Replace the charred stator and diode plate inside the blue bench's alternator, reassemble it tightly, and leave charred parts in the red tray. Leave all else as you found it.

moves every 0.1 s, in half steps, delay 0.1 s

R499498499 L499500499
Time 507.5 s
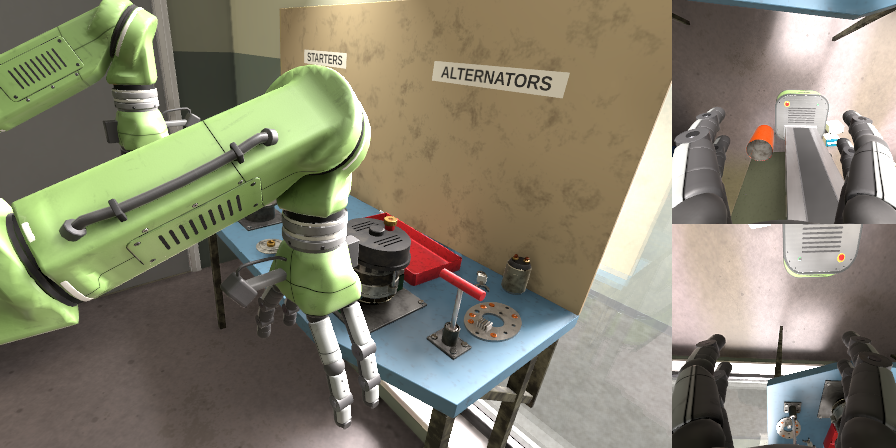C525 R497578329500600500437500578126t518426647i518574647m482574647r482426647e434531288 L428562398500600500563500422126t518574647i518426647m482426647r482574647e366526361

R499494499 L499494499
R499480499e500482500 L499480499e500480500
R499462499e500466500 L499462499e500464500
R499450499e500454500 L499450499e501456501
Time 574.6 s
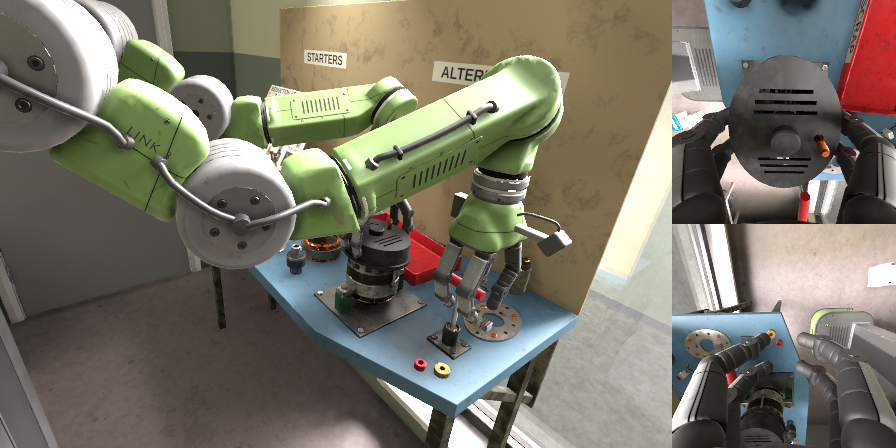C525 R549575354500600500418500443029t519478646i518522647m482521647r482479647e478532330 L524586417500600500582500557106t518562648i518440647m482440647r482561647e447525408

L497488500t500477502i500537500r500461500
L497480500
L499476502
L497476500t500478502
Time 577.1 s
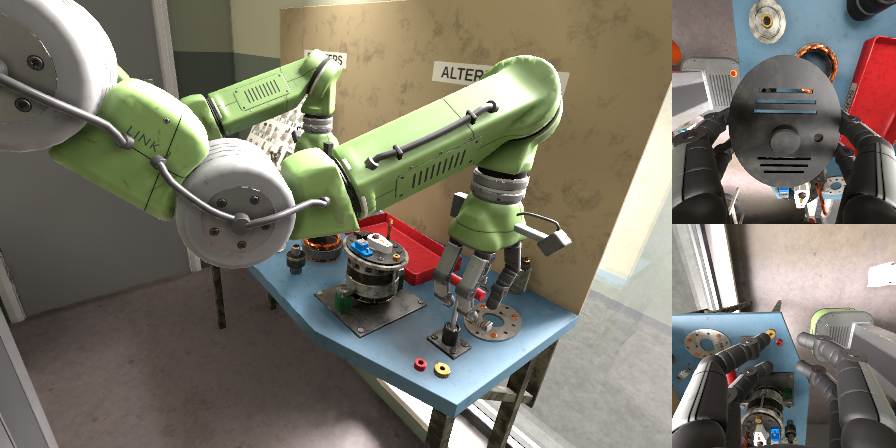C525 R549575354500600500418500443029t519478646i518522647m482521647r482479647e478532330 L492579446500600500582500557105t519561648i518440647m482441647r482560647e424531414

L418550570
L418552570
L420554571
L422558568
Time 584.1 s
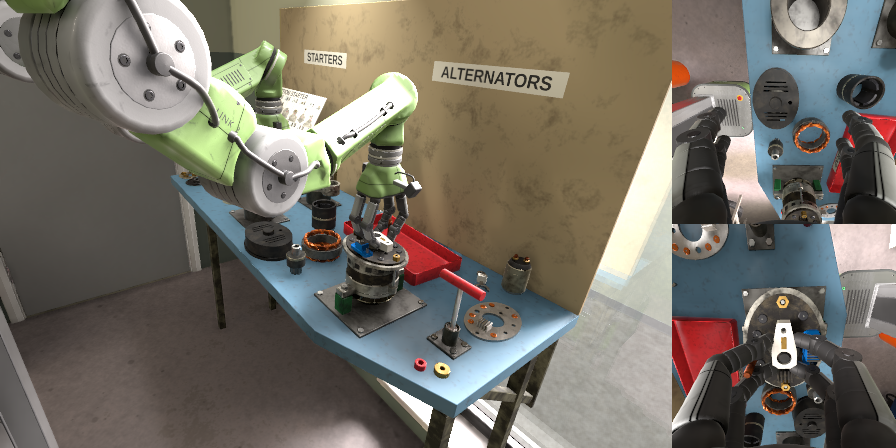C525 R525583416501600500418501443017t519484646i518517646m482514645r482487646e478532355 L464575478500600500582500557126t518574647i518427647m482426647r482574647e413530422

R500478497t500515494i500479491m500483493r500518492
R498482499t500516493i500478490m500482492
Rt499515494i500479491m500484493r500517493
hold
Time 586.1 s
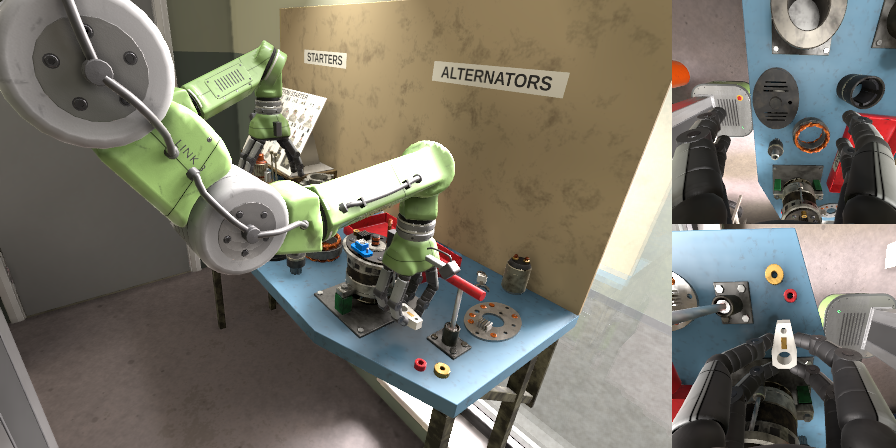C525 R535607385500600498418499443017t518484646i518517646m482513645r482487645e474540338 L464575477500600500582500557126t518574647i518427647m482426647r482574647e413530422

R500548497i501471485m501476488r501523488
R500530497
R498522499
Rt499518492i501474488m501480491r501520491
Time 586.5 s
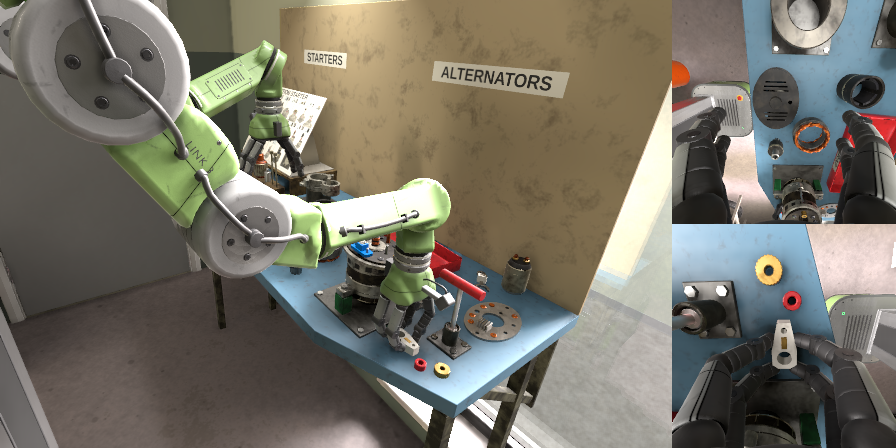C525 R535618384501600499418500443017t519484646i518517646m482513645r482488645e475541339 L464575477500600500582500557126t518574647i518427647m482426647r482574647e413530422

Rt499515494i501478491m501484494r501515494
Rt499516493i501477490m501483493r501516493
Rt500515494i501478491m501484493r501515494
Rt500512495i501482493m501486494r501513495 L497498500t500497500i500502500m500503500r500498500
Rt500504498i500494498m500495498r500505498 L495498509t500491500i500508500m500508500r500492500
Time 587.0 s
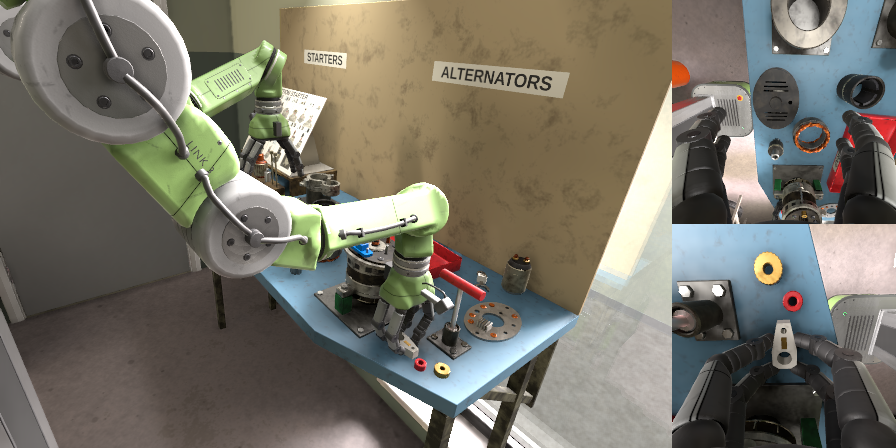C525 R535620384501600499418500443017t518484646i518517646m482514646r482487646e475541339 L464575477500600500582500557126t518574647i518427647m482426647r482574647e413530422

Rt500499500i500501500m500501500r500499500 L489498522t500488500i500511500m500511500r500489500
Rt500499500i500501500m500501500r500499500 L483498538t500489500i500511500m500511500r500489500
Rt500498500i500502500m500502500r500499500 L479500550t500492500i500510499m500510499r500490499
Rt500498500i500502500m500502500r500498500 L481498547t500494500i500510500m500510500r500490500
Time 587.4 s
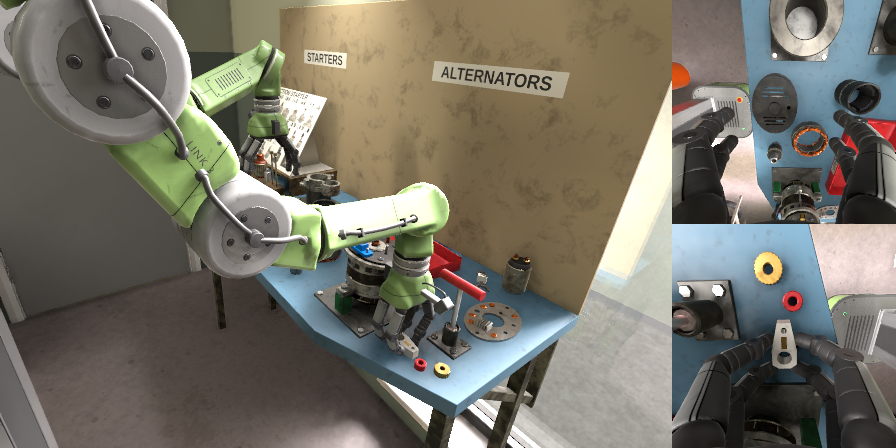C525 R535620384501600499418500443021t519482646i518519647m482516646r482485646e475541339 L462575482500600500582500557108t518562647i518437647m482437647r482563647e414530424

Rt500498500m500502500 L486498532500500500500t500496500i500510500m500511500r500489500
Rr500498500 L491498516t500495500i500511500m500512500r500488500
R498494499m500502500r500498500 Lt500494500i500511498m500511498r500489498
R498484499 Lt500492500i500511494m500511493r500489493
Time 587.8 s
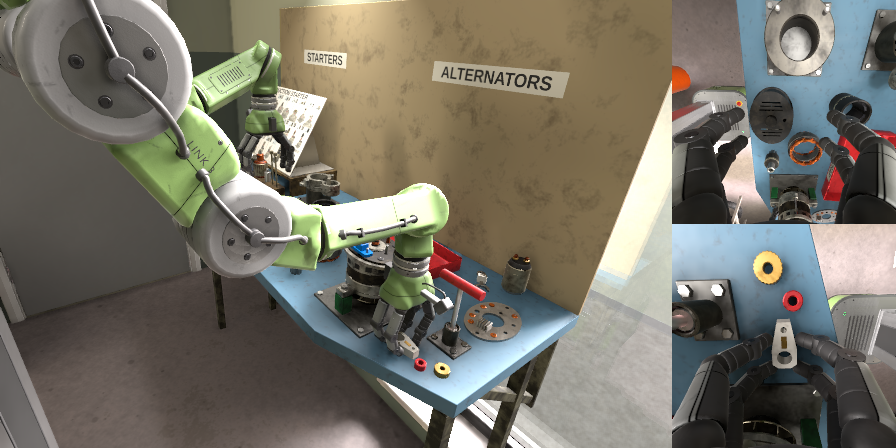C525 R535620385501600499418500443025t519480646i518521647m482518646r482484646e475541339 L460575490500600499582500557090t518555647i518449647m482450647r482550647e415528429

R498468499m500502500r500498500 Lt500492500i500512488m500512487r500488487
R497446500501500498500r500497500 Lt500492498i500512486m500512486r500488486
R496428505 Lt500491494i500511489m500511490r500489490
R494408508501500498500 Lt500491490i500511494m500510495r500489495
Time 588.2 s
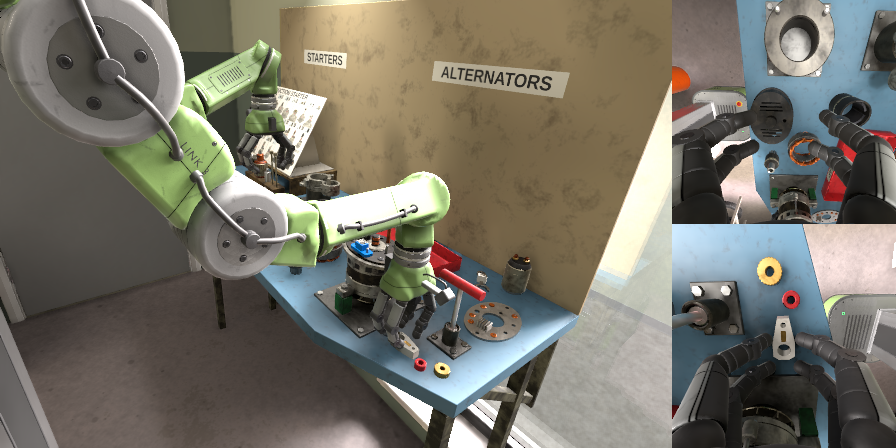C525 R535614385501600499418501443025t519480646i518521647m482519646r482481646e474541338 L460575490500600500582500557064t518545647i518465636m482466636r482534636e415528428

R491396511501500498500m500501500 Lt500490487i500510498m500510498r500490498
R487390515503500497500 Lt500489489i500505499m500506499r500494499
R482394521503500497500 Lt500491493i500505500m500505500r500495500
R465418544506500492500 Lt500493497i500505500m500504500r500496500
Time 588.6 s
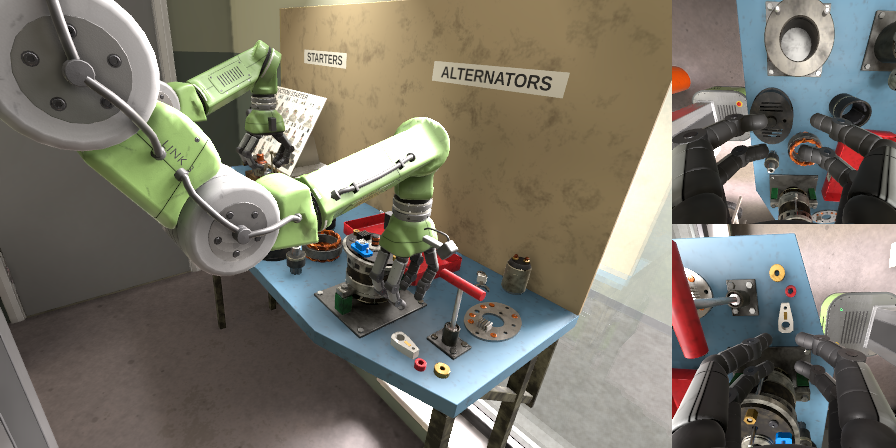C525 R533593387504600501418504443025t519480646i518521647m482520646r482480646e472539337 L460575490500600500582500557040t518532633i518476631m482477631r482523630e415528428

R451446568510500488500 Lt500493499
R440470580512500486500 Lt500494500
R444484576512500486500 Lt500495500i500501500
R458500556509500489500 Lt500496500
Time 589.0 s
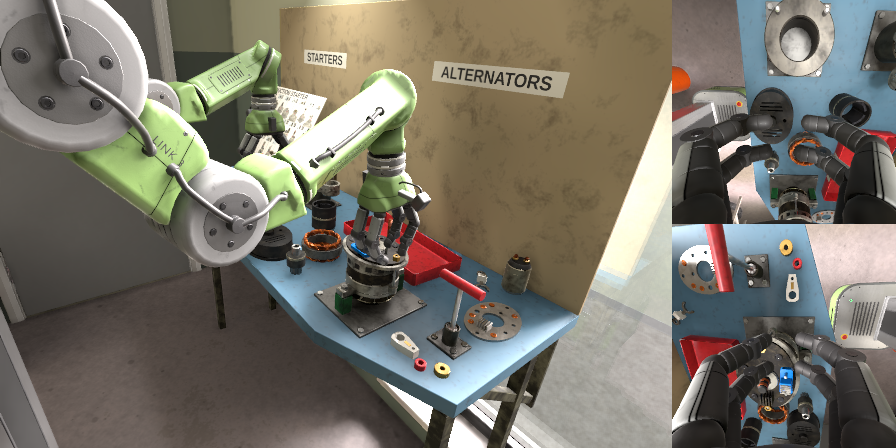C525 R525581400512599507419514443025t519480646i518521647m482521646r482480646e468538339 L460575490500600500582500557026t518523630i518481631m482480630r482519630e415528428

R476510532507500495500 Lt500499499i500503499m500503499r500497499
R490510512504500498500 Lt500496498i500508496m500509496r500491496
Lt500499500i500502500m500502500r500498500
Lt500499501i500497501m500498501r500502501
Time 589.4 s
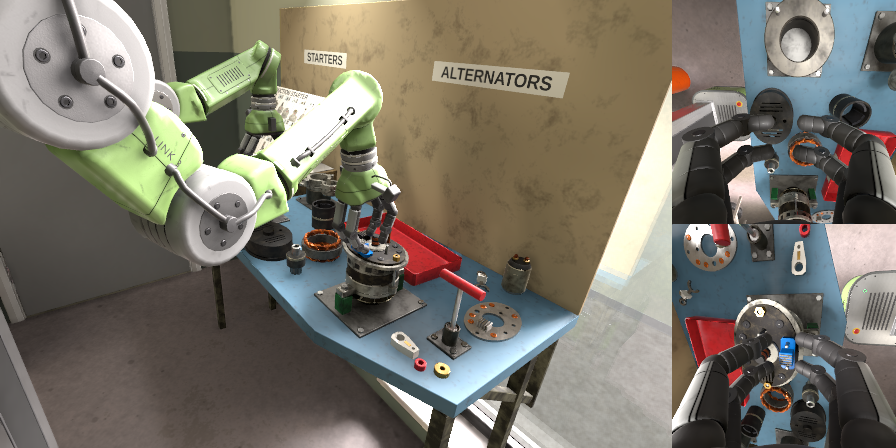C525 R519582409517598511420520444025t519480646i518521647m482521646r482480646e466539340 L460575490500600500582500557020t518520630i518484629m482483629r482517629e415528428

hold
Rt500501500i500498500m500498500r500502500
R498506496t500505499i500493498m500494499r500506499
R497512495500498500500t500501500i500498500m500499500r500501500
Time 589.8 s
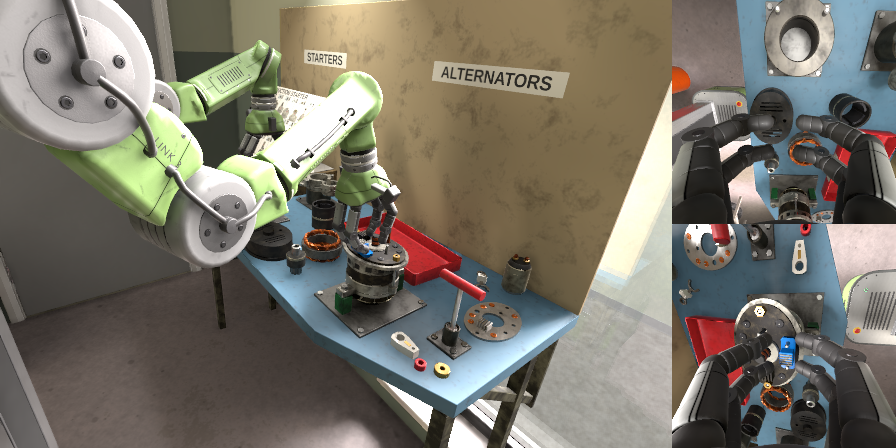C525 R519582408517598512420521444025t519480646i518521647m482520646r482480646e465539340 L460575490500600500582500557022t518519631i518481630m482482630r482518630e415528428

R497516495t500505498i500492497m500493498r500507498
R498516499t500499501i500502501m500501501r500498501
hold
Rm500503502
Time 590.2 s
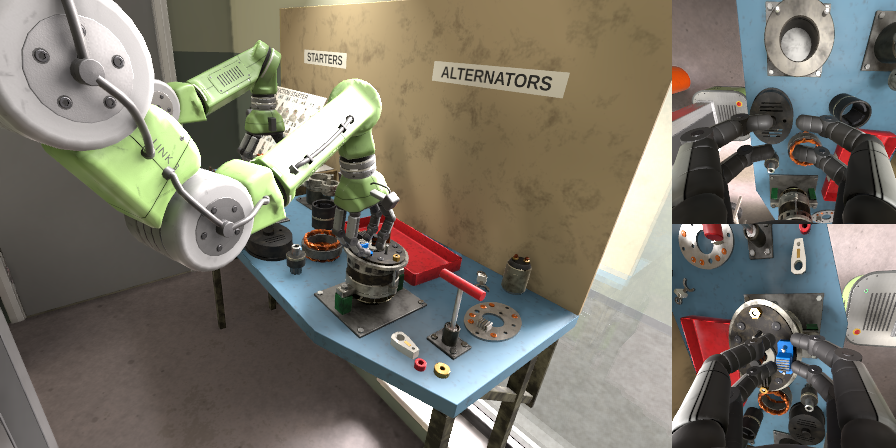C525 R519585408517598512420521444015t519484645i518515645m482516645r482484645e465540339 L460575490500600500582500557022t518519631i518481630m482482630r482518630e415528428

Rt500499500
R500500497m500501500
Rt500504500i500497500m500496500r500502501
Rt500505500i500495500m500494499r500504500
Rt500505500i500495500m500494500r500505500
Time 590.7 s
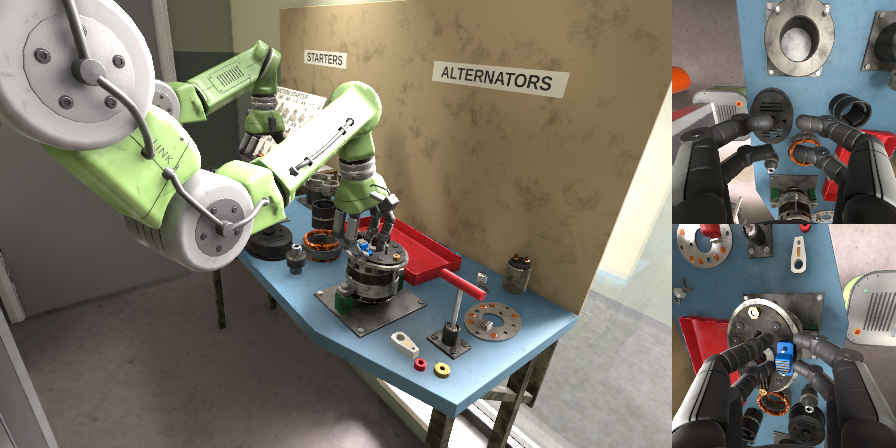C525 R519585408517598512420521443020t519482647i518518647m482518647r482482647e465540339 L460575490500600500582500557022t518519631i518481630m482482630r482518630e415528428

Rt500505500i500495500m500497500r500501500
Rt500504500i500495500m500500499
Rt500503498i500495498m500493497r500507497
Rt500506496i500490495m500487494r500514494
